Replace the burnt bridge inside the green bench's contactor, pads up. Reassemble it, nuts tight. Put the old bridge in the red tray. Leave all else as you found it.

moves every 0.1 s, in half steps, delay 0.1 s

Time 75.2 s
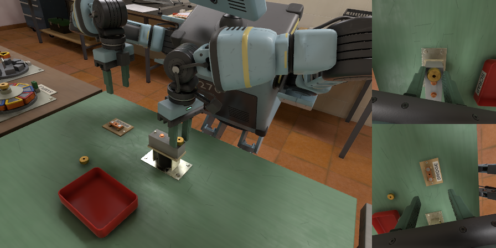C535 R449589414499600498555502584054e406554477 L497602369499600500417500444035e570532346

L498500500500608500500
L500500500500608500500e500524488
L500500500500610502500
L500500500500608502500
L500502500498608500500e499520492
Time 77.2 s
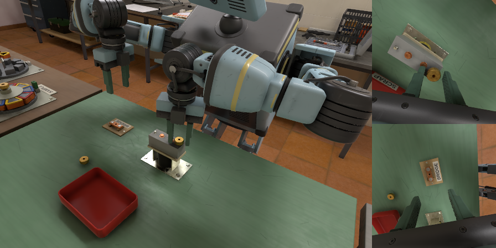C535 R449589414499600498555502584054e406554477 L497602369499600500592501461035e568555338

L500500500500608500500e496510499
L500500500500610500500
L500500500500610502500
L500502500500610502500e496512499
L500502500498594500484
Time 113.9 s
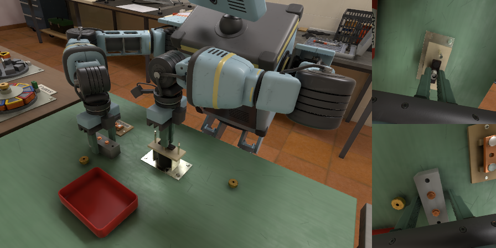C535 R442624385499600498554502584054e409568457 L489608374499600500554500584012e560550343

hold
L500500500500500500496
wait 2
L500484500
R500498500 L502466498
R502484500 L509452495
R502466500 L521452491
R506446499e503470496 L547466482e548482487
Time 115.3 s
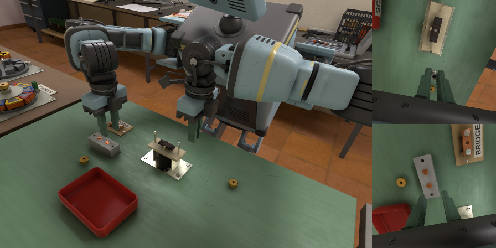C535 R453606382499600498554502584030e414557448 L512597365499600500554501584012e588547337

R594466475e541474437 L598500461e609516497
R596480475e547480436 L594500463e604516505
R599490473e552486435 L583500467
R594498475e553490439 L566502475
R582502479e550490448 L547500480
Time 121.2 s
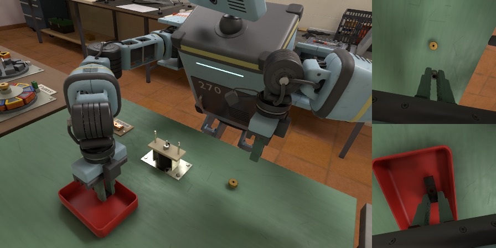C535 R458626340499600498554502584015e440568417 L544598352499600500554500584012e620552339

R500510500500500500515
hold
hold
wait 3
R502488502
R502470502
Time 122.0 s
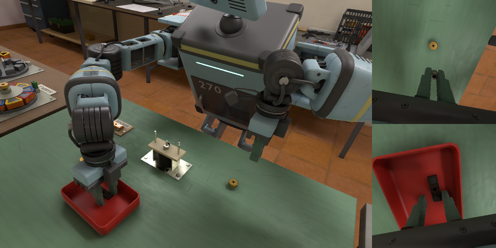C535 R458626340499600499554502584030e440568417 L544598352499600500554500584012e620552339

R500450502
R499442508500500500492
R496454530
R493474551
R487492575e435486558
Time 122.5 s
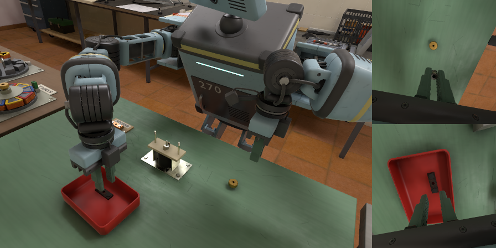C535 R457614345499600498554502584022e434562422 L544598352499600500554500584012e620552339

R487500591
R486504601
R486504601502502498500
R486506601
R483506605
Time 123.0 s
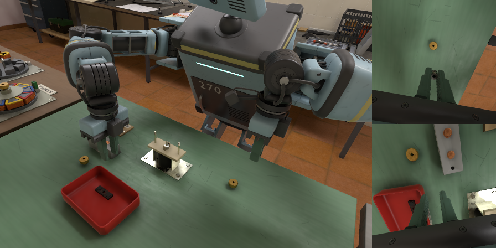C535 R453614370499600498555502584022e416562443 L544598352499600500554500584012e620552339

R484506603e458500585
R486506601e463496588
R486506599
R486506597
R489508581500502498500
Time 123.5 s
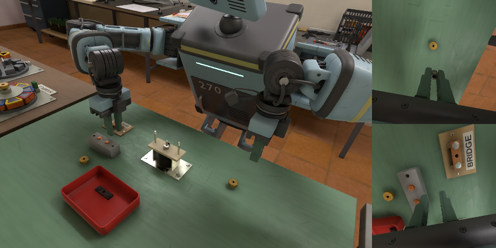C535 R448615398499600498555502584022e407563468 L544598352499600500554500584012e620552339

R491512563
R494516542502500500500
R497516522
R499514508
R499510504
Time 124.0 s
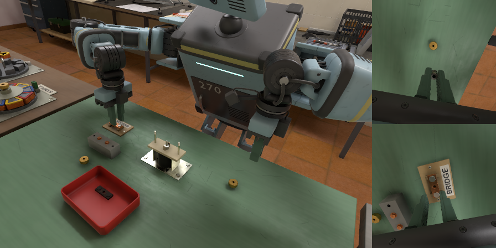C535 R446619410499600498555502583022e405565478 L544598352499600500554500584012e620552339

hold
hold
hold
R502502498
R505504497500498500500
R506506497
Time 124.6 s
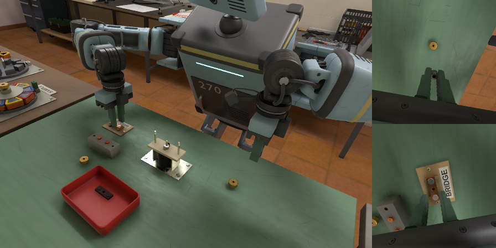C535 R447620411499600498555502583022e405566478 L544598352499600500554500584012e620552339

R506508497500498500500
R504512499500498500500
R500516500
R500514500
R500510500
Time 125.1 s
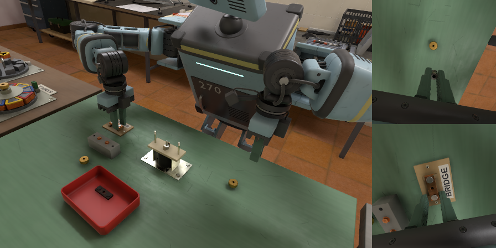C535 R448623410499600498554502584022e405567477 L544598352499600500554500584012e620552339

hold
R500506500500500500487
hold
hold
hold
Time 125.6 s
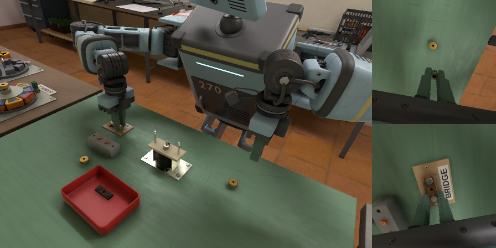C535 R448623411499600499554502584016e405567477 L544598353499600500554500584012e620552339

hold
R500506498500500500493
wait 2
R500492500
R502474498
R512452490e504472482
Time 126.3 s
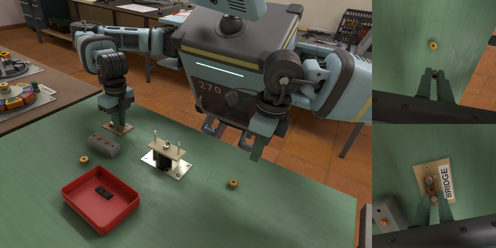C535 R448622410499600499554502584015e405566476 L544598352499600500554500584012e620552339

R525440477e507466465
R544438462e512466441
R559444452e521466424
R564446444e530460415
R566450445
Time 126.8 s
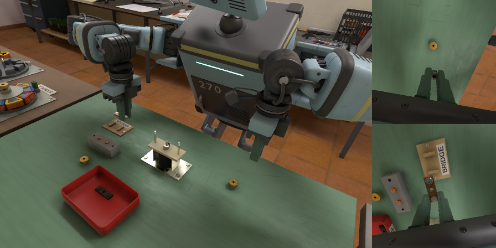C535 R459607401499600499554502584015e410556459 L544598352499600500554500584012e620552339

R571458441
R573474438
R576488434e554480417
R576496436
R573498440
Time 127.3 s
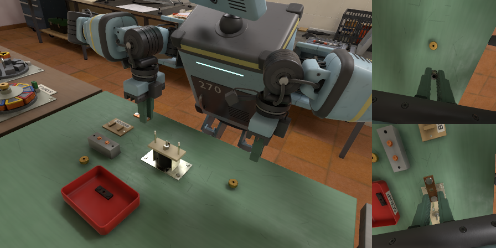C535 R479599384499600499554501584015e424550436 L544598352499600500554500584012e619552339

R567502443
R553512455
R539522467
R519526482
R507524493e505504495
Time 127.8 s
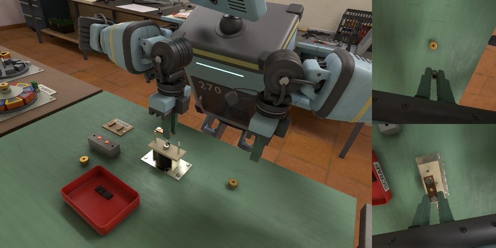C535 R494602372499600499554501584015e435552423 L544598352499600500554500584012e620552339

R500516498
R500508500
R500504500
hold
hold
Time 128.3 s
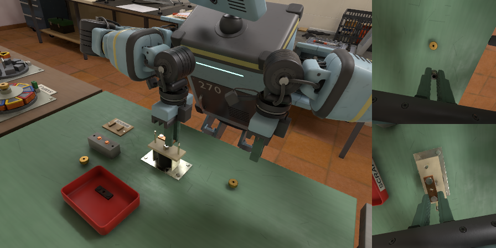C535 R495605372499600499554501584015e435553423 L544598352499600500554500584012e620552339

R500500502
hold
R499500504
hold
R502502500
R502506500
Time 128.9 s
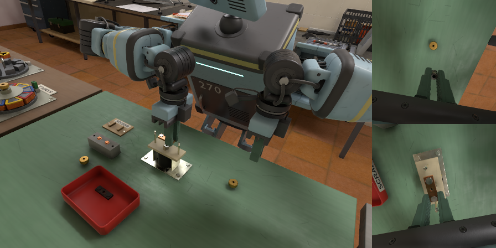C535 R494605372499600499554501584015e435553424 L544598352499600500554500584012e620552339

R500510500
R498510500
R500512500
R500510500
R500510502
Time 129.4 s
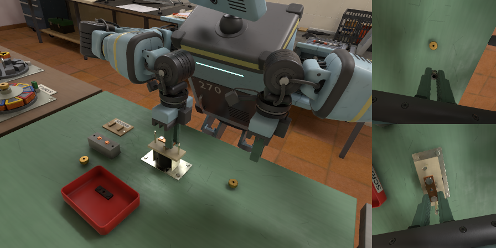C535 R495608372500600499554501584015e434554423 L544598352499600500554500584012e620552339

R500510502
R500510500500500502500
R500510500
R500508500
R500506502
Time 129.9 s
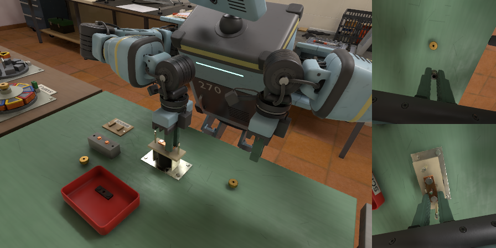C535 R495610372499600498554502584015e435555423 L544598352499600500554500584012e620552339

hold
hold
R500504500500500498510
R500500500500500498507
R500486500
R498466502
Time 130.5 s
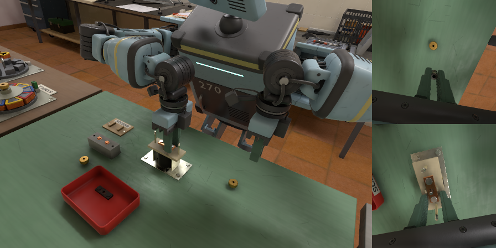C535 R495609372499600498554502584022e434555423 L544598352499600500554500584012e620552339

R494452503
R485448504500500500532 L498500502
R460464511 L487500506
R435482515e462488541 L470500510
R416494523 L449498519
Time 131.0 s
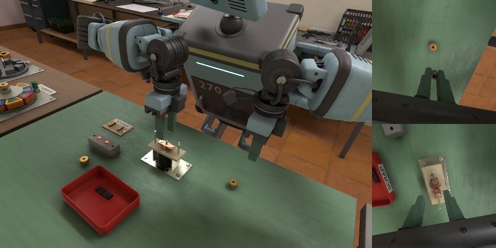C535 R486599374499600498554502584051e430550429 L541598354499600500554500584012e616552338

R406498525 L434498527
R401502527 L421500531
R402504525 L410500534e404478495
R404508525 L408500536e399478502
R408514523 L408498536e402486507
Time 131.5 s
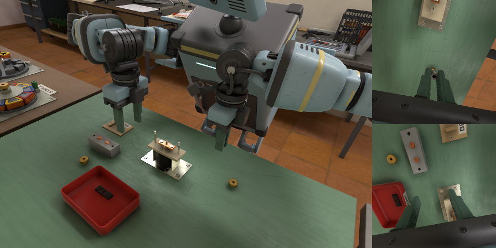C535 R459600381499600498554502584054e416554446 L519597362500600500554500584012e591547336

R423514519 L408500536e401492512
R437510515 L410500536e404492519
R456506512 L414500534e412496522
R471506508 L423504530e424498524
R483502504 L440514522e443506518
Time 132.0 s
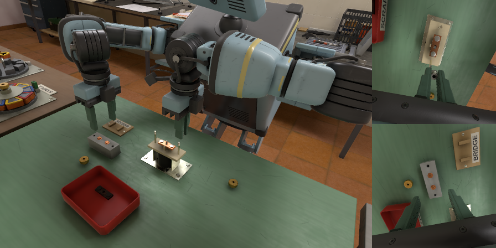C535 R444602385499600498554502584054e411557456 L495598372500600500554500584012e566545342

R492502501 L462524515e460510513
R498500500 L481526507e483510504
L494522501
L500518500
L500510500
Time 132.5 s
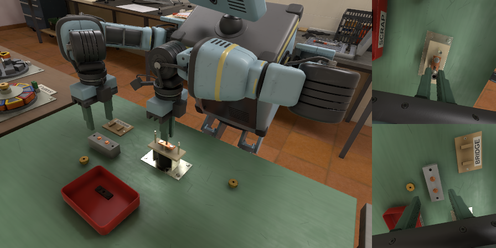C535 R442603385499600499554502584054e411557457 L489604374499600500554500584012e560548343

hold
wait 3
L502502500
L502504500
L500508500
L500510500
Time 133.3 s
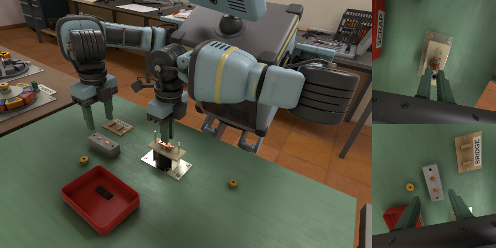C535 R443603385499600499554502584054e411557457 L489605374499600500554500584012e560549343

L500510500
L500512500
L500514500
L502510500
L502510500
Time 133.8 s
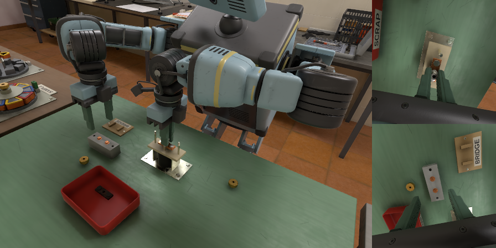C535 R442603385499600499554502584054e411557457 L489608374499600500554500584012e560550342

L502508498
hold
hold
R500516500 L500502498500500498515
R500530500 L500498498
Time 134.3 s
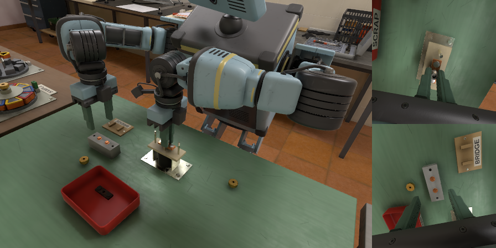C535 R442604385499600498554502584054e410558457 L489608374499600500554500584017e560551342

R498542500 L500486500
R498546500 L500470500
R500540502e498512502 L500458500
R500528500 L500452500
R500516500 L500460502
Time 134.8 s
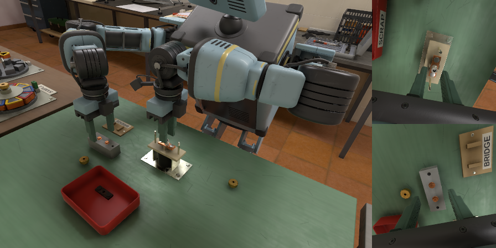C535 R442614385499600498554502584054e410562457 L489600374499600500554500584027e560547343

R500510500 L502474502
L500484500e504488503
L500492498e504488503
hold
L500500500
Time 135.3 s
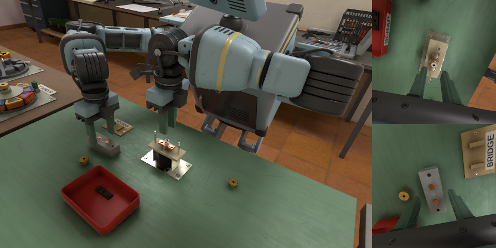C535 R442616385499600498554502584054e410562457 L489596374499600501554500584027e561544344

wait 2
R500510500
R500522500
R500532500
R500534500
R500526500
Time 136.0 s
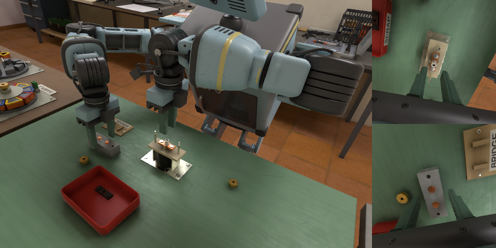C535 R442621385499600499554502584054e409566457 L489596374499600500554500584027e561544344

R498516500
R500508500
hold
hold
R500500500500500500476
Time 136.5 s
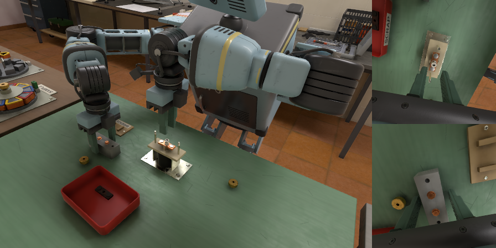C535 R442624385499600498554502584054e409567457 L489596374499600500554500584027e561544344

hold
hold
hold
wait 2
R500500500500500500490 L513502494500494500512
L528502488500484500500
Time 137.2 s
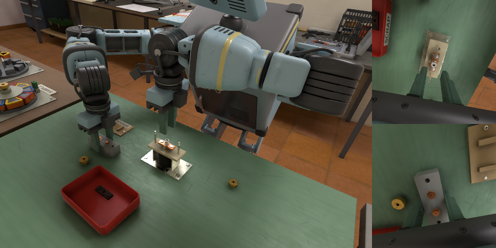C535 R442624385499600499554502584036e409567457 L490596374499600500553500585028e562544344

L534502487500474500500
L536504487500468500500
L534504485500464500500
L534504485500464500500
L536504485500464498500
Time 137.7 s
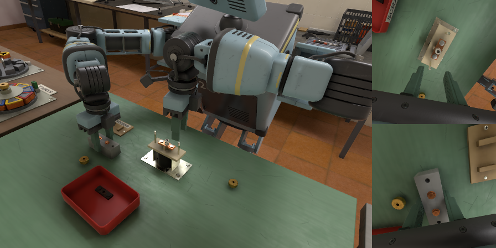C535 R442624385499600499554502584036e409567457 L499597370499600500527500596039e572544340

L536504485500464498500e539490493
L534504487500464500500
R500496500 L534504487502464500500
R500484500 L536504485502462500500
R500464498 L536504485500464500500
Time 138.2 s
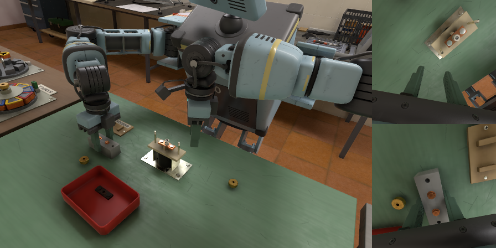C535 R442623385499600499554502584036e409566457 L509598366499600501493499600039e583543338

R506440499 L536504487500464498500
R514420498e505458493 L534506487500464498500
R538414491 L534508485500464500500e540496500
R560418486500500500500 L536508485500464500500
R571426484 L534508485500464500500
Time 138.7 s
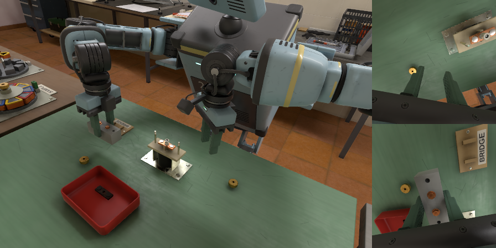C535 R448605384499600498554502584036e412556453 L518600362499600500459499591039e594542338

R577440483 L534512487500464498500
R588460478 L534510487500464498500
R598480477 L534510487500464500500
R602492476e549480438 L534510485500464500500
R600496476e553480441 L534508485500464500500
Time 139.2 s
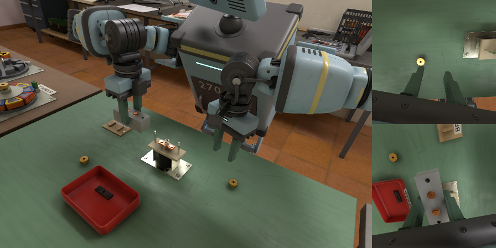C535 R472594378499600498554502584036e424549437 L528603358499600500430499571039e604544338

R584500479e545488452 L532508488500472500500
R565506485e538496461 L525506491500482500500
R542516492 L517504494500490500500
R521520495 L509504495
R506514497
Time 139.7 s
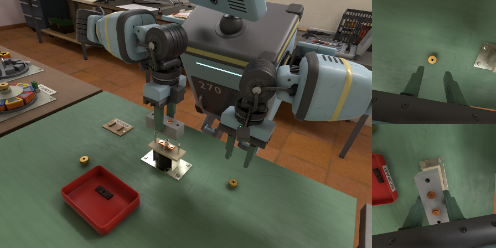C535 R491596375499600498554502584036e432548427 L535604355499600500417499556039e611546339

R500508500 L500500500
R500504500
hold
hold
hold
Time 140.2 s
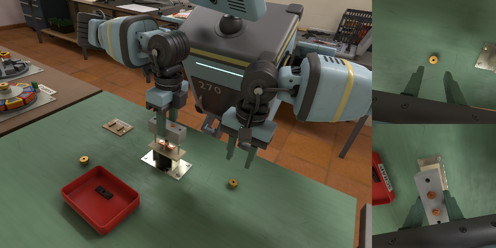C535 R491598374499600498554502584036e432549427 L535604355499600500418499557039e611546339

R500500502
R499500504
R499504504
R500506502
R500508500
R500508500
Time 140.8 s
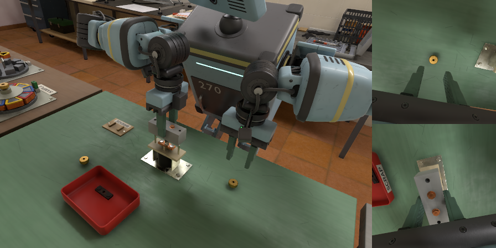C535 R491599375499600498554502584036e432550427 L535604355499600500418499557039e611546339

R500508500
R500514500
R500498500
hold
hold
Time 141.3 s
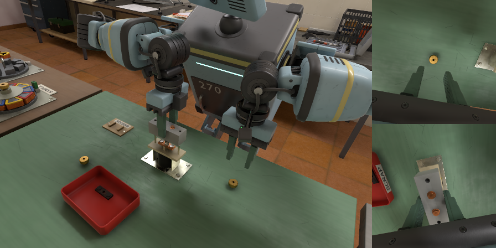C535 R491599375499600498554502584036e432550427 L535605355499600500418499557039e611546338

R500500500
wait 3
R500500500
R500504502
R500506502
R500506502
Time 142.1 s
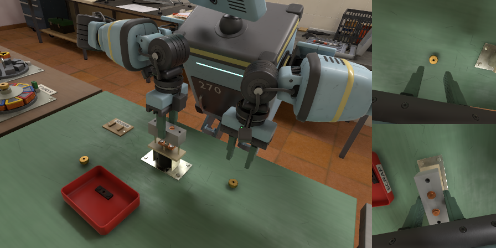C535 R491600375499600498554502584036e432551427 L535604355499600500418499557039e611546339

hold
R500502502
R500504502
R500506502
R500506502
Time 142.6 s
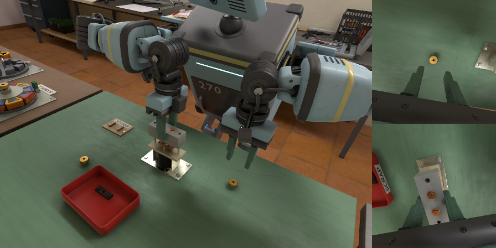C535 R491601374499600498554502584036e432551427 L535604355499600500418499557039e611546339

R500506502
R500506502
R500506502
R500506502
R500506502
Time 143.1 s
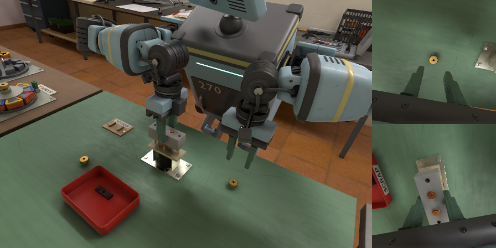C535 R491603374499600498554502584036e431552427 L535604355499600500418499557039e611546339

R500506502
R500506502
R500506502
R500506502
R500506500
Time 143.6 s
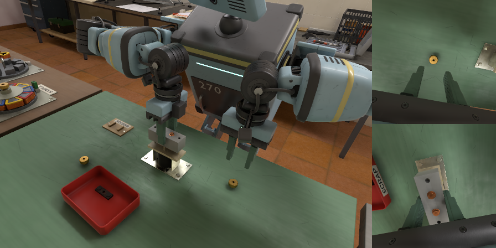C535 R491605374499600498554502584036e431553426 L535604355499600500418499557039e611546339

R500506500
R500504500
R500504502
R500506502
R500508500
